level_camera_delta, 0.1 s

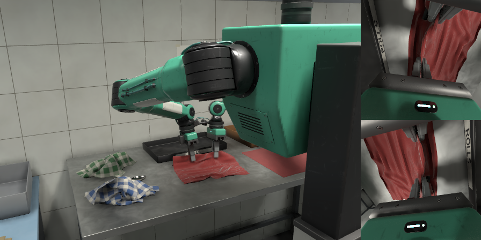R 144 525 1281, -5 98 -20, -28 18 94, 8. L 40 531 1261, 15 98 -12, 29 -16 -95, 4. Base. Camera 567, -1 27 96, 100 3 0

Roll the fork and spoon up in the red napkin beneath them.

R501491495489499496498 L502491495489501497499
